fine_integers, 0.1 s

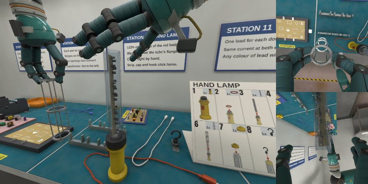R 427 42 324, 40 77 -50, -89 46 1, 126, tips 0 -76 145, 12 74 147, -12 74 147. L 496 254 265, 13 -3 -99, -21 -98 0, 40, tips 0 28 145, 12 -29 146, -12 -29 146. Base. Camera 201 -1 284, 98 -1 -20, -1 -100 0
42709,4190,32397,-11233,18561,6511,12610,0,-7577,14518,1151,7373,14690,-1151,7436,14685,49596,25351,26547,31060,-3256,2052,4026,0,2848,14477,1152,-2867,14648,-1152,-2909,14624,0,0,0

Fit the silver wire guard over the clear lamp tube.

42708,4189,32402,-11233,18560,6511,12610,0,-7524,14584,1152,7310,14684,-1151,7426,14692,49594,25151,26747,31061,-3253,2049,2554,0,359,13559,1152,-797,13973,-1151,-836,14032,7,10,-1
